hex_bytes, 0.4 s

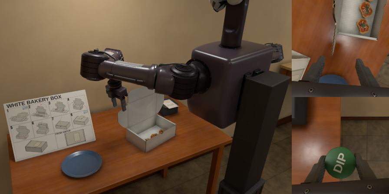R 400 740 1491, -18 95 27, 83 0 56, 54. L -124 623 1140, 13 98 12, 74 -1 -67, 60. Base. Camera 876, 1 44 90, 100 -2 0

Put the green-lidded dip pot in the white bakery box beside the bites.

81D2738278347F577689286575F8427FD800896B9F800800800
